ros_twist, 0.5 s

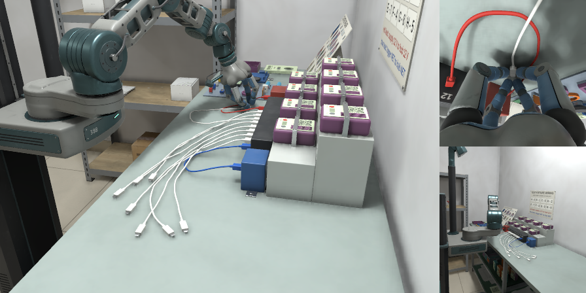R 472 479 826, 38 21 -90, 3 97 24, 16, tips 0 -23 157, 22 0 157, 0 12 158, -13 0 158. Base. Camera 743 -795 1276, -26 86 -44, 96 28 -1

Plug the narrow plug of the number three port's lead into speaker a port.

twist: {linear: {x: 0.000, y: 0.000, z: 0.000}, angular: {x: 0.00, y: 0.00, z: 0.00}}
gripper: {position: 0.000}
thumb: {thumb_x: 0.000, thumb_y: 0.016, thumb_z: -0.001}
index: {index_x: -0.015, index_y: 0.000, index_z: 0.000}
middle: {middle_x: 0.000, middle_y: -0.015, middle_z: 0.000}
ring: {ring_x: 0.017, ring_y: 0.000, ring_z: 0.000}
cmd_vel: {linear: {x: 0.000, y: 0.000}, angular: {z: 0.000}}
